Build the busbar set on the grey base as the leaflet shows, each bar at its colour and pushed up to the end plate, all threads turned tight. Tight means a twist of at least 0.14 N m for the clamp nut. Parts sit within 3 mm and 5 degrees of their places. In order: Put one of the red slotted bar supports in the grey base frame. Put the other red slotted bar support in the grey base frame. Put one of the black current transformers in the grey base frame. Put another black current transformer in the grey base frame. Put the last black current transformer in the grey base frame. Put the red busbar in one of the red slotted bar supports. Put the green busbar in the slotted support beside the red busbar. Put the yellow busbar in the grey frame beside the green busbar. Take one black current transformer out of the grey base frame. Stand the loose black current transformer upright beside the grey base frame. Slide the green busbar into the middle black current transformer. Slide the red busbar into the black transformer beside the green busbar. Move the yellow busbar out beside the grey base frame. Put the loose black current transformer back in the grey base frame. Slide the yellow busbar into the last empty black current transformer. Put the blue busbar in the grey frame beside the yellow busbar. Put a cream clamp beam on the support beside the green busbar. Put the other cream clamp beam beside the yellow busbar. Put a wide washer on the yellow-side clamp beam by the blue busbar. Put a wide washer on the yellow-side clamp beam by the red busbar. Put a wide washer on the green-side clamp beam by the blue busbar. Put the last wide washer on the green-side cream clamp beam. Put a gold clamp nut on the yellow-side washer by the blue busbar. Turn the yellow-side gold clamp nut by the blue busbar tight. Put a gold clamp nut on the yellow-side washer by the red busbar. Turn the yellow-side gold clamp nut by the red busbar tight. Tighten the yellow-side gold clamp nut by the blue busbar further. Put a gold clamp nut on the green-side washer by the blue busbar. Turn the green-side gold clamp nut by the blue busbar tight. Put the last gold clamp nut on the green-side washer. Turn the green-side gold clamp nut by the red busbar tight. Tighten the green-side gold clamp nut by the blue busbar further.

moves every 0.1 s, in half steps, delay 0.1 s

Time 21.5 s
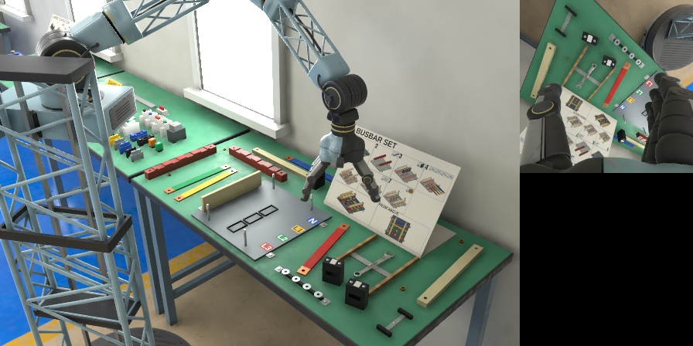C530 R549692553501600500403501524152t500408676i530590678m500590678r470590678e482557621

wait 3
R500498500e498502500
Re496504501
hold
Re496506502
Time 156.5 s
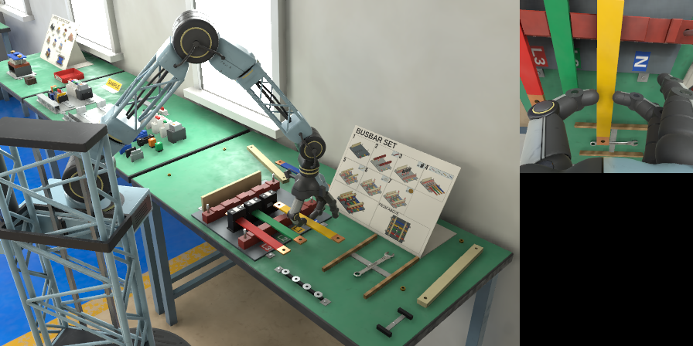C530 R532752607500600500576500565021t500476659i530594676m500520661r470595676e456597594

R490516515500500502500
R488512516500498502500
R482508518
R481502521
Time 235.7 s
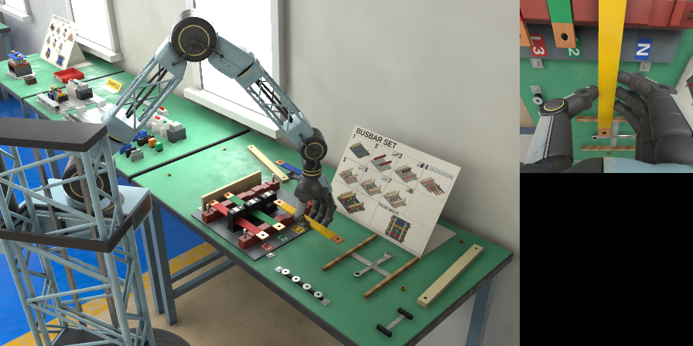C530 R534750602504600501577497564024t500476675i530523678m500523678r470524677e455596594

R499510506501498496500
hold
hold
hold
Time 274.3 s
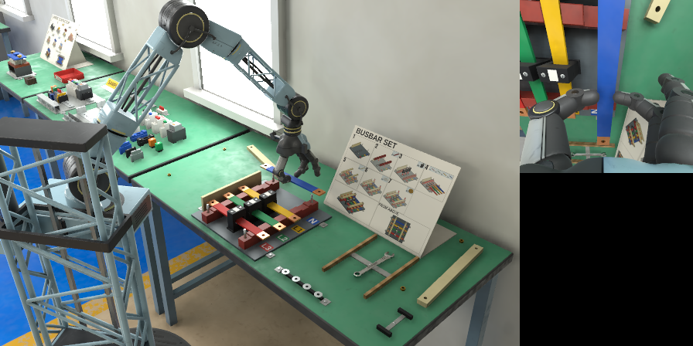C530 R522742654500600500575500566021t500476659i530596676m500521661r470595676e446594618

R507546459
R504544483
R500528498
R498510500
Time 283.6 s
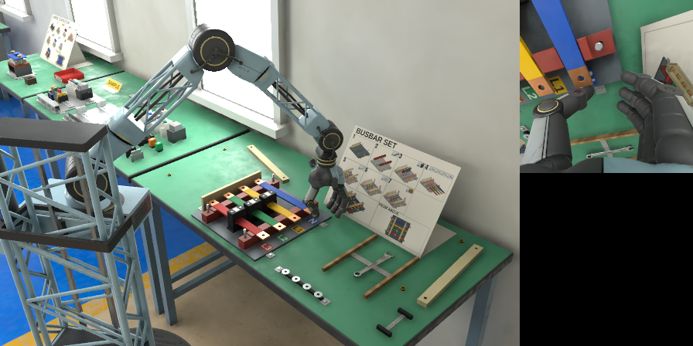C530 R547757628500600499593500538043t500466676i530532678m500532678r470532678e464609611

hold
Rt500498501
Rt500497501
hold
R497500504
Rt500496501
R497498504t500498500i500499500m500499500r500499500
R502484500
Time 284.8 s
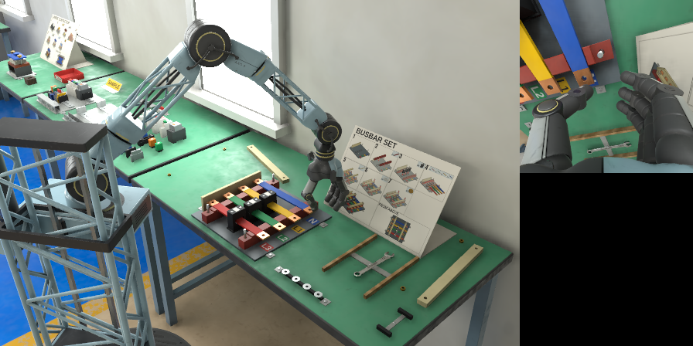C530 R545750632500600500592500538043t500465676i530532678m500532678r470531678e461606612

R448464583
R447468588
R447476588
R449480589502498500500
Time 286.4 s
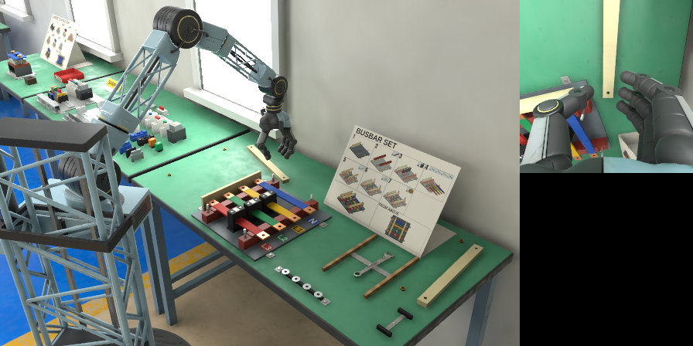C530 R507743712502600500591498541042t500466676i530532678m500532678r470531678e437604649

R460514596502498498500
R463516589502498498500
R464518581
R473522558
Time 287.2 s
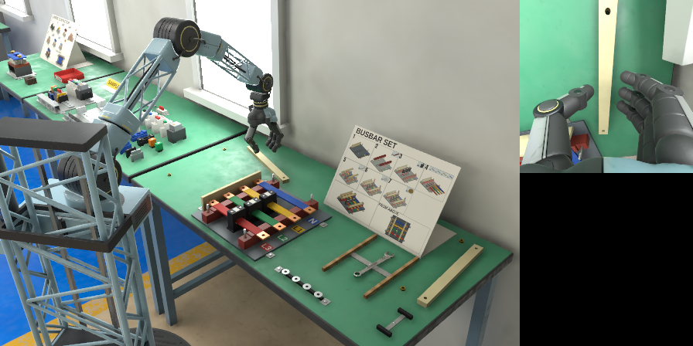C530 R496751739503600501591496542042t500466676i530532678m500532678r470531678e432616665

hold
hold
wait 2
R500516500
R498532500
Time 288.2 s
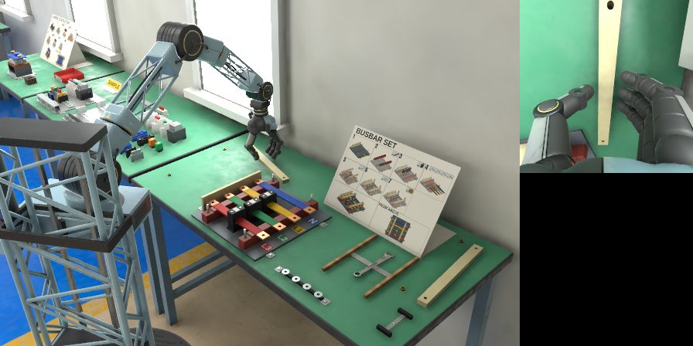C530 R496760739503600501590497543041t500466676i530531678m500531678r470531678e434620667

R498516500t500511500i500490500m500490500r500489500
R500504500t500502500i500499500m500499500r500499500
R500500500t500508498i500497499m500497499r500497499
Rt500517493i500493497m500493497r500493497
Rt500523490i500488496m500489496r500488496
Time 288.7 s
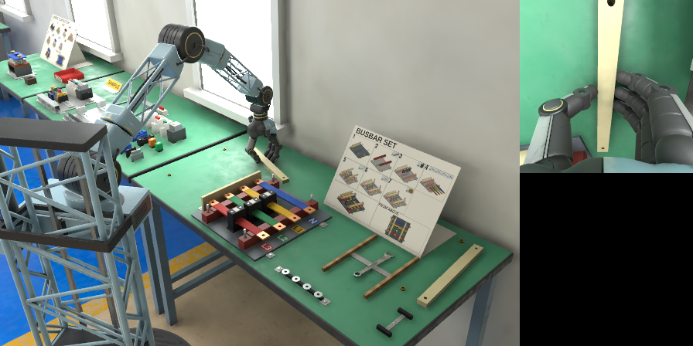C530 R496763739503600502590496543028t500473676i530524678m500524678r470524678e435622668

Rt500521491m500489496
Rt500522491i500487496m500487496r500487496
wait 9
R500496500
hold
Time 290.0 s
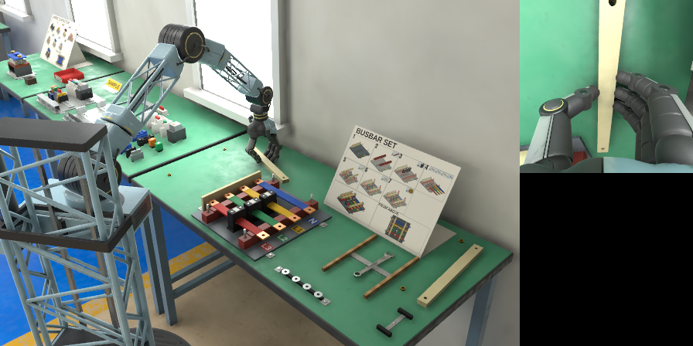C530 R496763739503600502590496543024t500476675i530523677m500523677r470523677e435622668

hold
hold
R500482498
R499466494500498500500
R501458480500492500500
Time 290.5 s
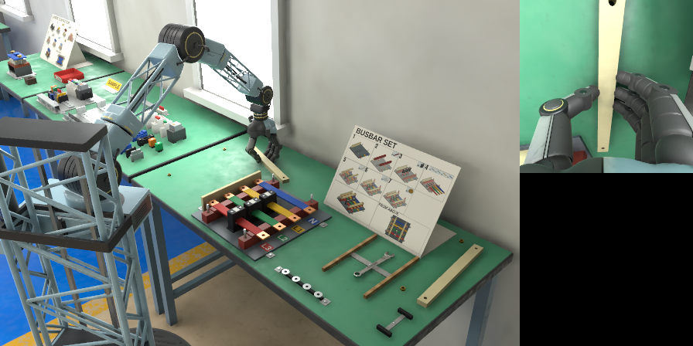C530 R496762739503600502590496543024t500476675i530523677m500523677r470523678e435621668

R503458461498484500500
R506456437500474500500
R506454419500466500500
R508454406500460500500
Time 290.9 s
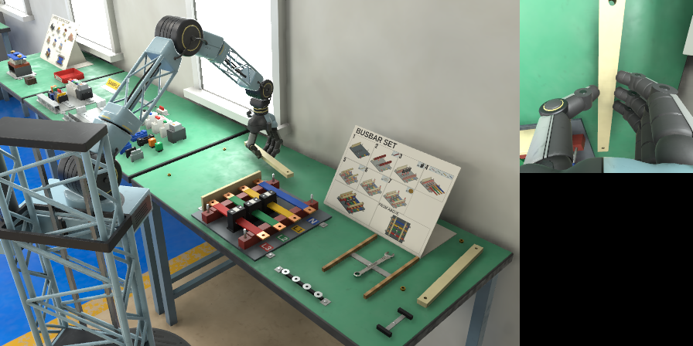C530 R496753731503600503585496553024t500476675i530523677m500523677r470523678e435613660

R508458404498458500500
R507460400498458500500
R507462398498458500500
R507466398498458502500
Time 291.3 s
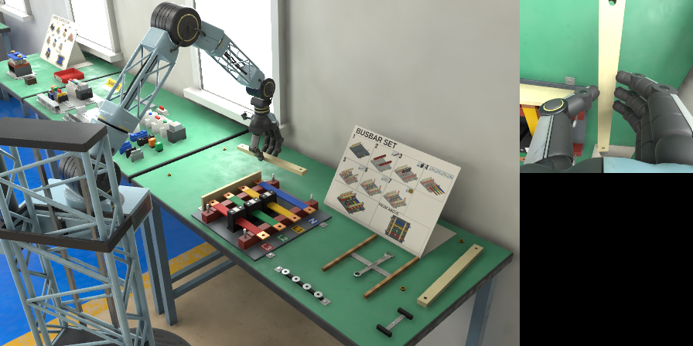C530 R498743708503600504561495579024t500476675i530523677m500523677r470523678e436597639

R507470398498458502500
R509474396500456500500
R509476396500456500500
R509478396498456500500
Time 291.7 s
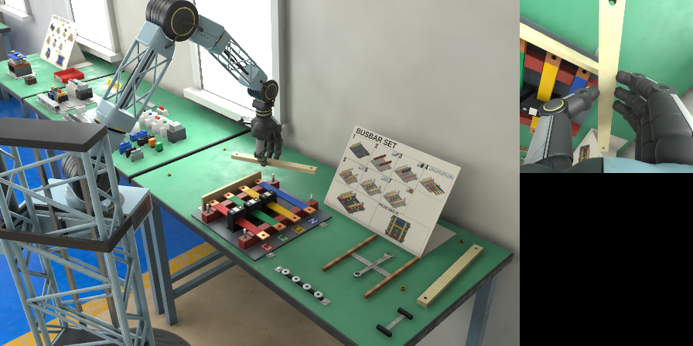C530 R499738688502600504537495593024t500476675i530523677m500523677r470523678e437591626

R509482396498456500500
R507484396498456502500
R506488394498456502500
R509492396500456500500e501484427
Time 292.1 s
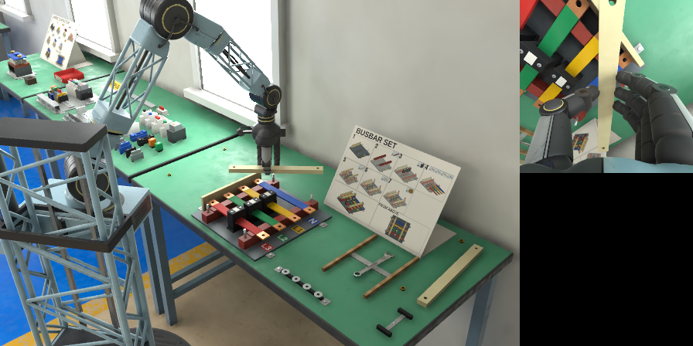C530 R500734666500600504504496600024t500476675i530523677m500523677r470523678e436585610

R509494396500456500500e501488429
R508498394500456500500e500490436
R507502396500456500500e498492440
R509506396500456500500t500521492r500486496e500496441
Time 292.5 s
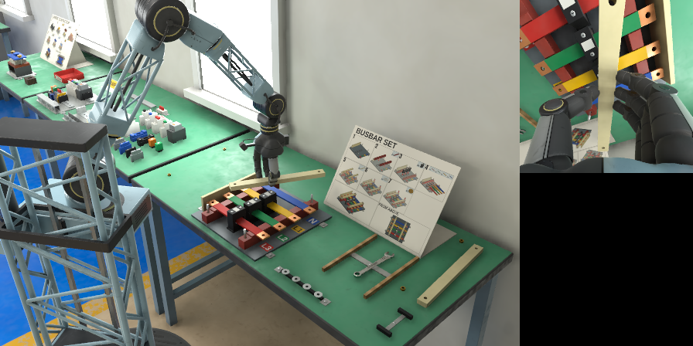C530 R502734643498600504471495596024t500476675i530523677m500523677r470523678e436582595

R509512398498458500500e503500443
R508516408498460500500
R506522421500466500500
R503530449500478500500
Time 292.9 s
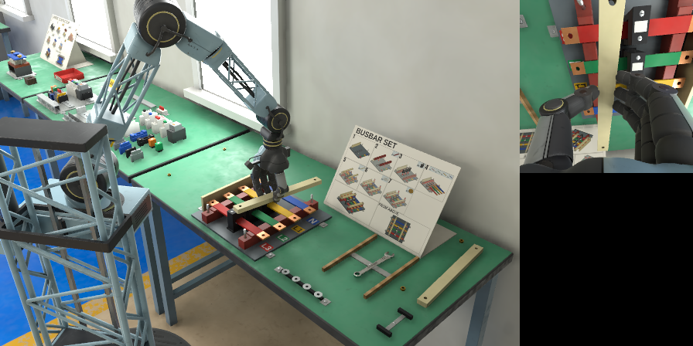C530 R504737619497600503440496580024t500476675i530523677m500523677r470523678e438582580

R501532478
R499520496
R498506500500500498500
hold
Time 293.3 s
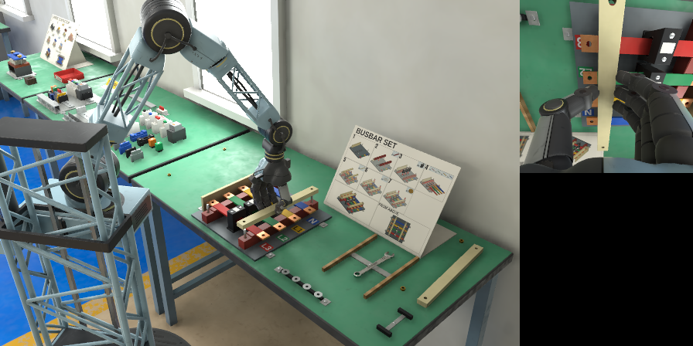C530 R504742615496600503435495576024t500476675i530523677m500523677r470523678e441585579

hold
hold
hold
hold
R500500500502500498500
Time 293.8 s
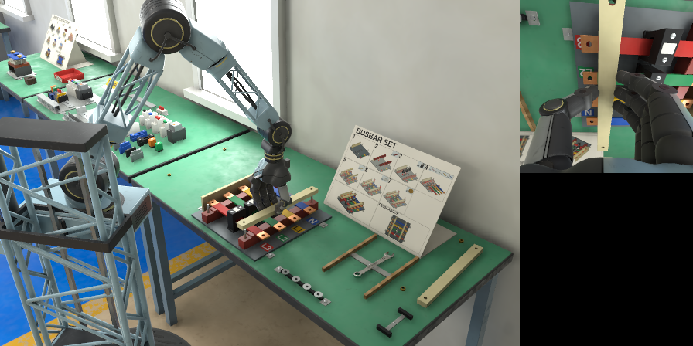C530 R504742615497600503435496576024t500476675i530523677m500523677r470523678e440584579

R500504500503500496500
R500506500
R500504500
R500504500500500498500
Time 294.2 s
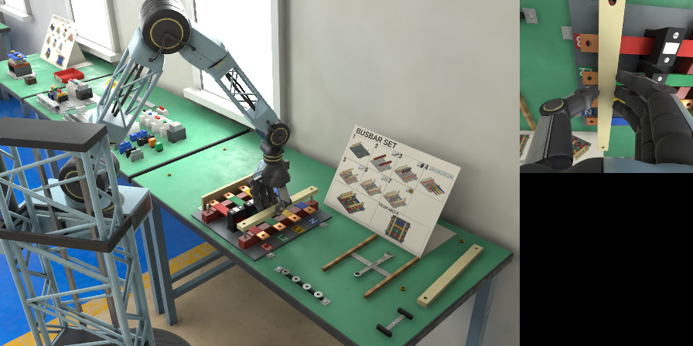C530 R504744614499600504435496576024t500476675i530523677m500523677r470523678e441584578

R500506500
R500506500
R500506500
R500506500
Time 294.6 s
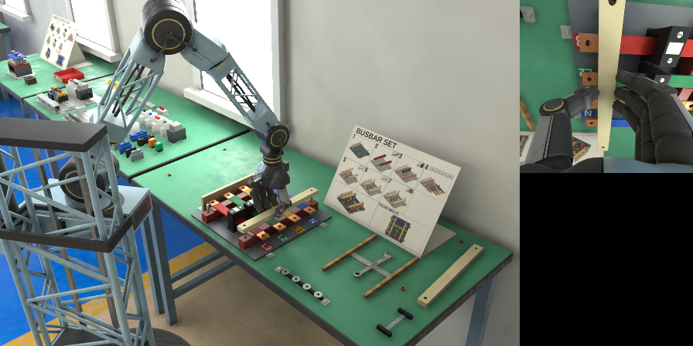C530 R504745615499600504435497576024t500476675i530523677m500523677r470523678e441585579

R500506500
hold
hold
R498498500
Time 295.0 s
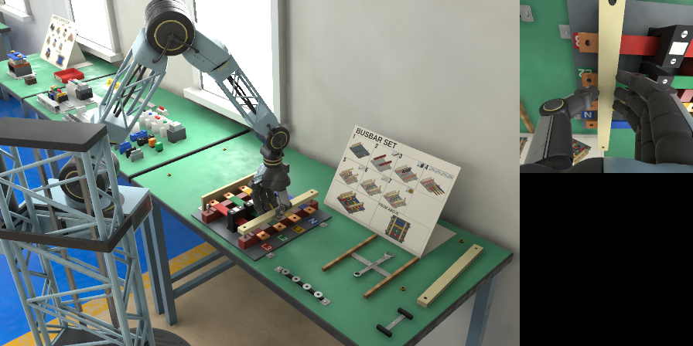C530 R504747615499600504435497576024t500476675i530523677m500523677r470523678e443586579

hold
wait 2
R500504500
R500510500
R500512500
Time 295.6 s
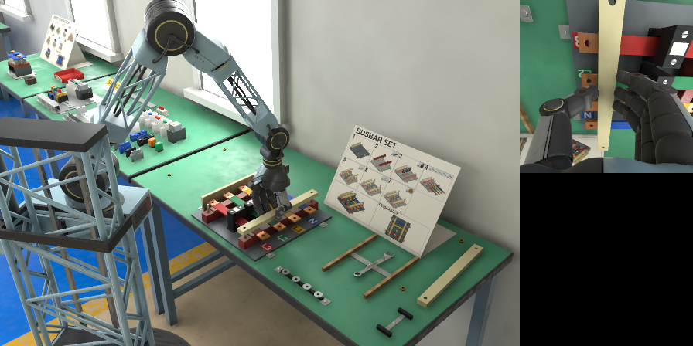C530 R504748615499600504435497576024t500476675i530523677m500523677r470523678e443586579

R498512500
R498512500
R498512500
hold
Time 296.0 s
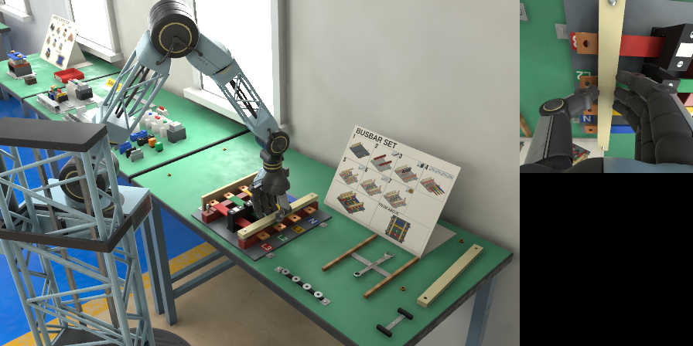C530 R504751615499600504435497576024t500476675i530523677m500523677r470523678e445587580

hold
hold
R500500498t500511496i500494498m500494498r500493497
Rt500499500i500499500m500499500r500499500
Ri500501500m500501500r500501500
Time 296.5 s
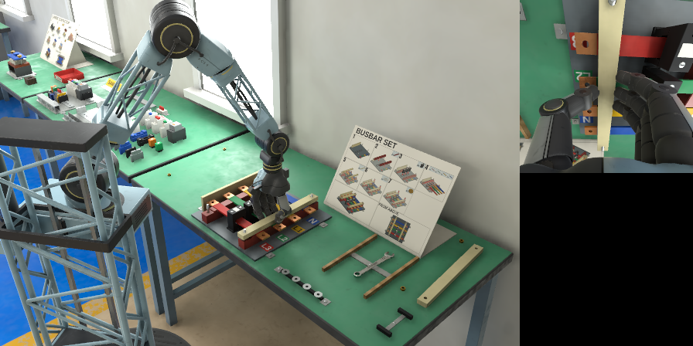C530 R504751615499600504435497576024t500475675i530523677m500523677r470523678e446588580

hold
Rt500500499i500501500m500501500r500501500
Ri500501500m500501500r500501500
Rt500499500i500502500m500502500r500502500
Rt500499500
Rt500499500i500501500m500501500
hold
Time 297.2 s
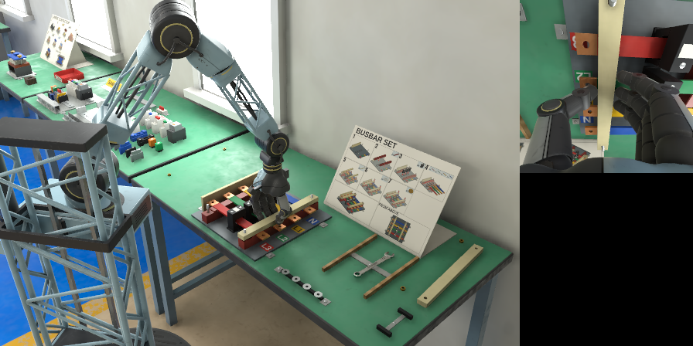C530 R504751614499600504435497576031t500472675i530526678m500526678r470526678e446588580

hold
R500482500t500499500i500501500m500501500r500502500
R500464500t500498500i500502500m500502500r500503499
R500450500t500495501i500505501m500505501r500505500
R500444500i500504500m500504500
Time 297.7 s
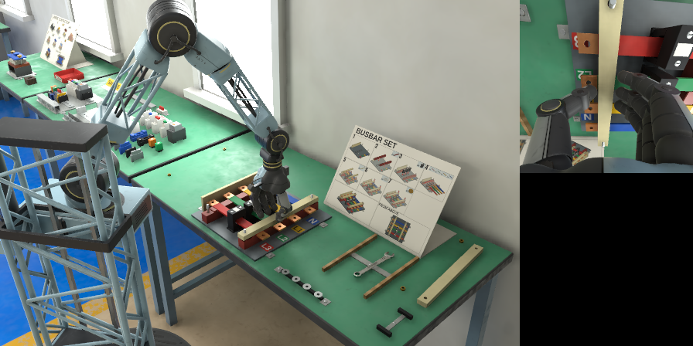C530 R504746614500600504435497576034t500471675i530528678m500528678r470528678e441585579

R500442500i500503500m500503500
R500444500r500501500
R500456502
R500468500
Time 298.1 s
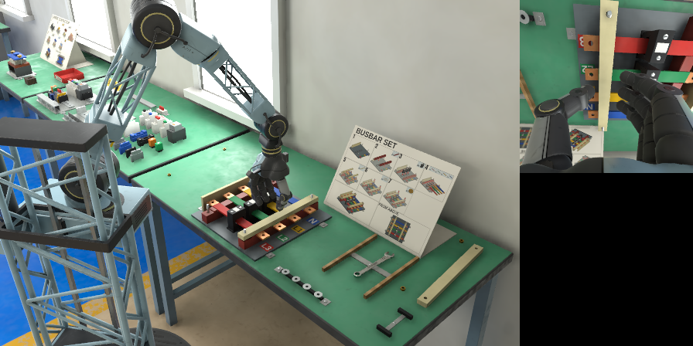C530 R504736614500600504435497576040t500467676i530531678m500531678r470531678e434581578

R500484500
hold
hold
R500500500
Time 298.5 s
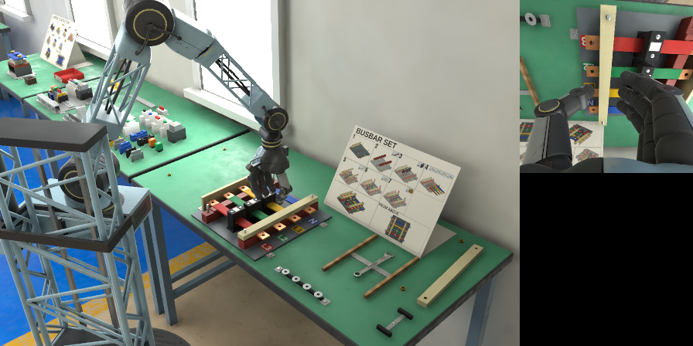C530 R504731614500600504435497576041t500467676i530531678m500531678r470531678e431579578

hold
B500500501
B498500506
B496500512
B494500518
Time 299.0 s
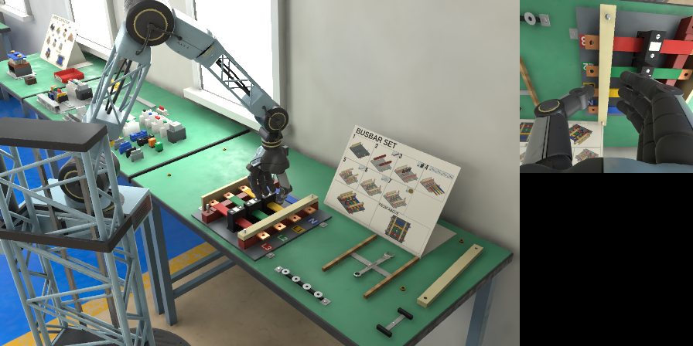C530 R503731616499600504434497575041t500467676i530531678m500531678r470531678e431579578

B493500524
R500500502 B491500530
B489500536
B487499542
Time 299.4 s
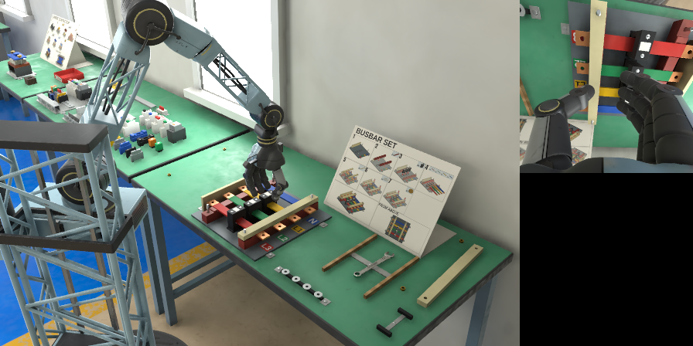C530 R499731621499600504429497571041t500467676i530531678m500531678r470531678e430579579

R498500500 B486499547
B485499551
B483499555
B481499560
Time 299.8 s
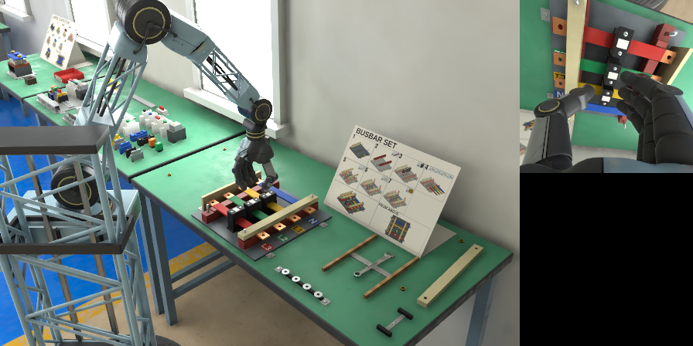C530 R490731633499600504420497560041t500467676i530531678m500531678r470531678e427579582

B480499565
B479499569
B478498572
R498498500 B477498574
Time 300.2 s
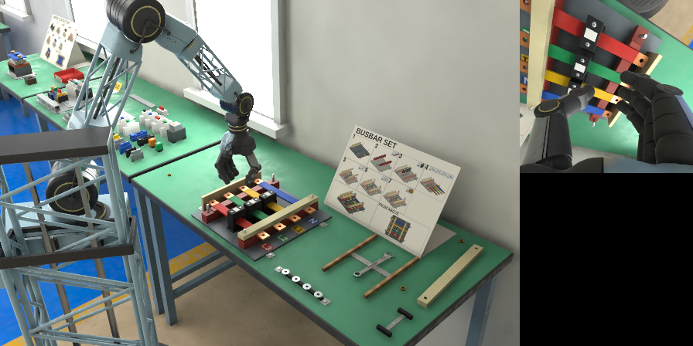C530 R471731648498600503409497541041t500467676i530531678m500531678r470531678e420579585

B477498575
R500500500 B476498577
B475498579
B475498580
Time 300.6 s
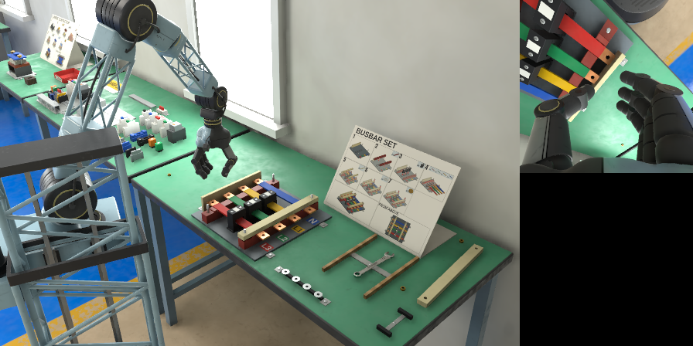C530 R449731660497600503402497519041t500467676i530531678m500531678r470531678e414579586

B475498581
B475498581
B476498580
B476498579
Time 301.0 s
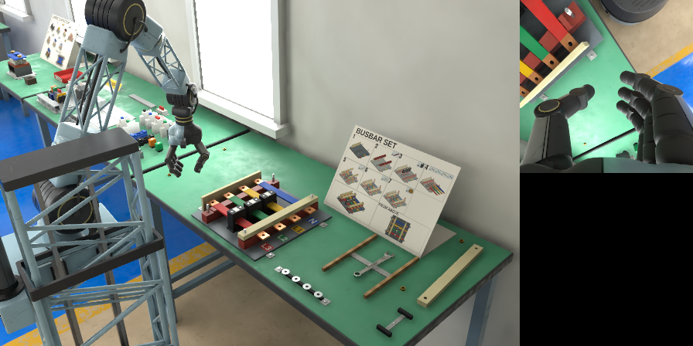C530 R427731665497600502400497498041t500467676i530531678m500531678r470531678e409579586

B476498578
B476498576
B477498574
B478498571
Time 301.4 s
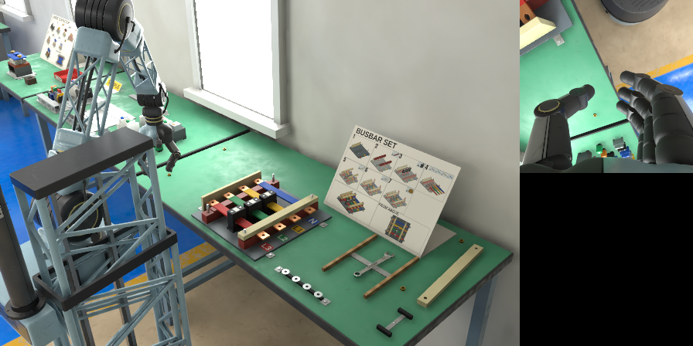C530 R398731665496600501404497472041t500467676i530531678m500531678r470531678e401579584

B480498568
B481498564
B482498560
B482498555
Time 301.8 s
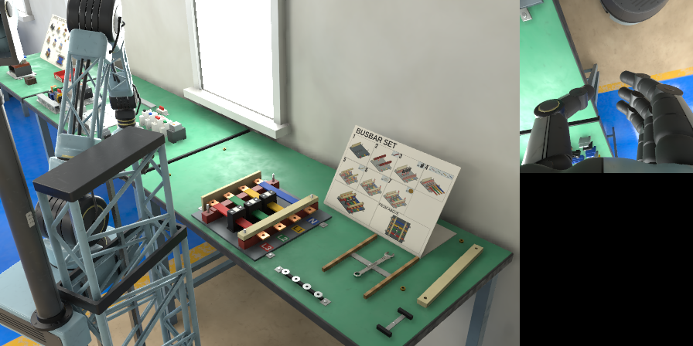C530 R379731661496600500411497455041t500467676i530531678m500531678r470531678e397579582

B484498551
B486498546
B488499541
R502500500 B489499535
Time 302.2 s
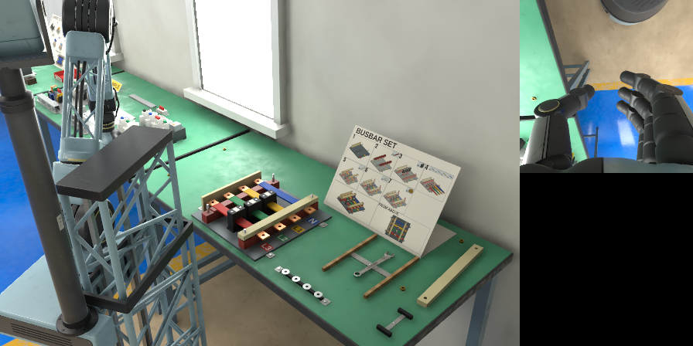C530 R364731654496600500419497442041t500467676i530531678m500531678r470531678e394579579

B491499530
B493499525
B495499519
R500500502 B497499513
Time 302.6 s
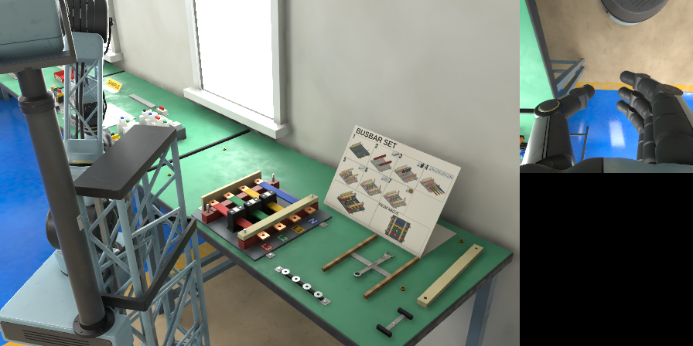C530 R356731649496600499424497435041t500467676i530531678m500531678r470531678e392579577

B498499507
B498499501
B497499494
B494499484
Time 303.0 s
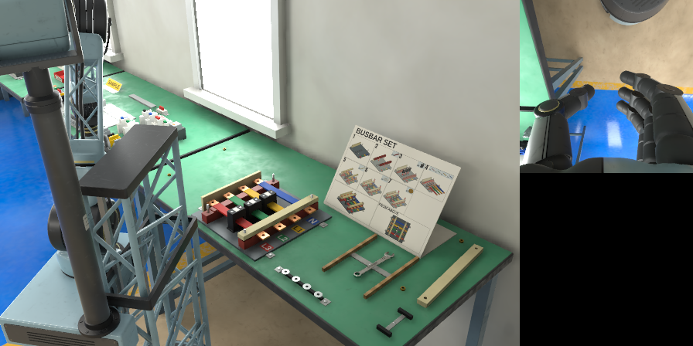C530 R354731648496600499426497433041t500467676i530531678m500531678r470531678e393579577

B490499475
R504498499 B486499466
B483500458
R502500500 B481500449
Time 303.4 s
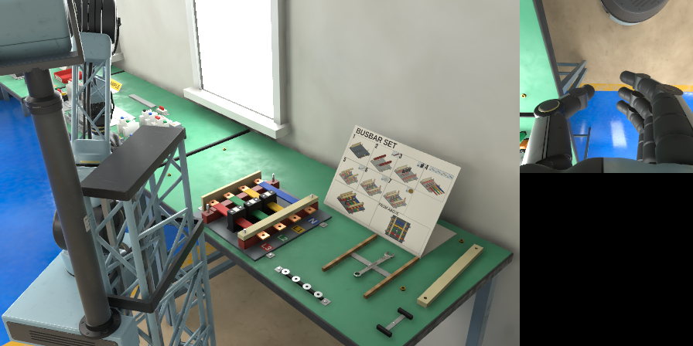C530 R368731650496600500422497438041t500467676i530531678m500531678r470531678e403579576

B478500442
B476501436
R502498500 B473501428
B471502422
